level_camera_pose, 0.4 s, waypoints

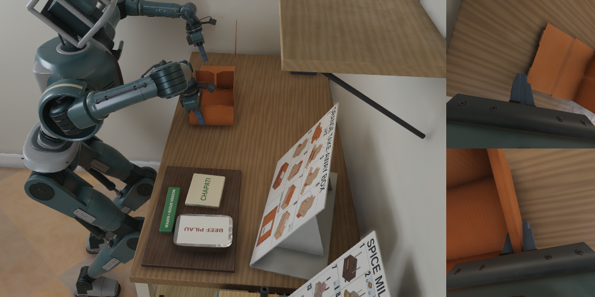R -68 944 1311, 30 95 1, -5 2 -100, 9. L -71 930 1745, 32 93 -21, 8 -24 -97, 0. Base. Camera 968, 1 63 77, 100 -1 0
R483736578530595501495502400009 L482733686532593479508476403000 B500500500

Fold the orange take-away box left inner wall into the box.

R483736577530594513495516401005 L485734682532592479506476403000
